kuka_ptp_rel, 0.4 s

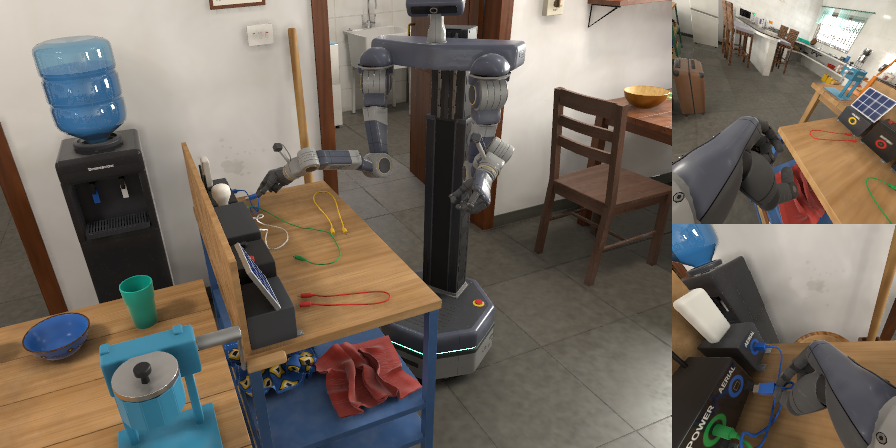R joints -23 23 41 87 -63 -75 128, 511 -441 63, 64 -41 -64, -61 -79 -10, 0, tips 14 37 124, 17 53 125, 7 45 63, -10 43 56, -22 42 51. L joints 42 -6 -8 127 35 -68 33, 450 270 151, 58 -59 -57, -71 -70 0, 12, tips 17 -28 107, 18 -67 107, 6 -43 74, -10 -40 66, -22 -40 59. Torso joints 564. Base. Camera 1712 815 815, -70 -54 -46, -58 81 -6

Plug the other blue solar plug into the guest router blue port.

R: PTP_REL {A1 2.71, A2 1.03, A3 -0.21, A4 -3.36, A5 0.31, A6 5.04, A7 -1.31}
R: SET_thumb({thumb_x 0.2, thumb_y 0.3, thumb_z -0.3})
R: SET_index({index_x 0.6, index_y -0.7, index_z -0.7})
L: PTP_REL {A1 0.03, A2 -0.05, A3 0.03, A4 0.07, A5 0.05, A6 -0.03, A7 -0.04}
L: GRIP(12.8)
